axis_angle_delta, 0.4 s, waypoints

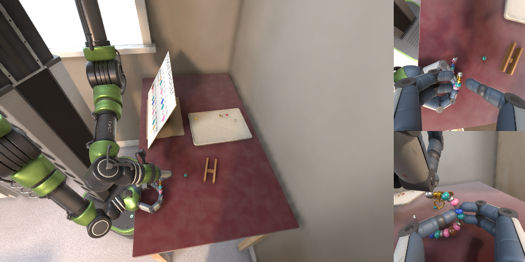R 432 -100 40, 88 48 -2, 47 -88 -5, 6, tips 0 -12 129, 12 12 131, -12 11 130. L 404 -76 99, 4 33 -94, 86 48 20, 18, tips 0 18 130, 12 -17 131, -12 -17 130. Base. Camera 625 -303 732, -20 61 -77, 94 35 2

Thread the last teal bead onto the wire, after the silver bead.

right position: 0.0 0.0 0.0; gripper: 0.0; thumb: 0.0 0.3 -0.2; index: 0.0 -0.3 -0.1; middle: 0.0 -0.2 -0.1
left gripper: 1.8; thumb: 0.0 0.0 0.0; index: 0.0 0.1 0.0; middle: 0.0 0.1 0.0
base: 0.0 0.0 0.0
